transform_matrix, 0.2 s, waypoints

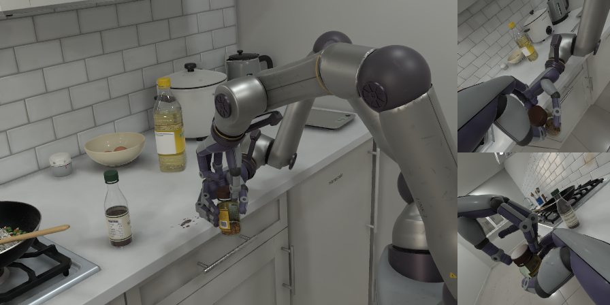R 451 -60 992, -30 90 -31, 95 31 -1, 40, tips 17 22 137, 25 78 138, 6 79 138, -14 78 134. L 453 -62 1042, -3 -1 -100, -62 78 1, 48, tips 17 -19 137, 25 -84 138, 5 -84 137, -11 -31 88. Camera 286 935 1505, 14 -92 -35, -99 -13 -7
right matrix: -0.088 0.949 -0.302 0.451 0.295 0.314 0.902 -0.060 0.951 -0.010 -0.308 0.992; gripper: 0.040; thumb: 0.017 0.022 0.137; index: 0.025 0.078 0.138; middle: 0.006 0.079 0.138; ring: -0.014 0.078 0.134
left matrix: -0.782 -0.622 -0.031 0.453 -0.622 0.783 -0.005 -0.062 0.027 0.015 -1.000 1.042; gripper: 0.048; thumb: 0.017 -0.019 0.137; index: 0.025 -0.084 0.138; middle: 0.005 -0.084 0.137; ring: -0.011 -0.031 0.088

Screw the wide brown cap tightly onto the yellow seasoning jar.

right gripper: 0.025; thumb: 0.018 0.056 0.126; index: 0.024 0.058 0.133; middle: 0.005 0.067 0.134; ring: -0.013 0.071 0.132
left matrix: -0.783 -0.621 -0.030 0.452 -0.622 0.783 -0.005 -0.064 0.027 0.014 -1.000 1.042; thumb: 0.016 -0.019 0.137; middle: 0.005 -0.085 0.137
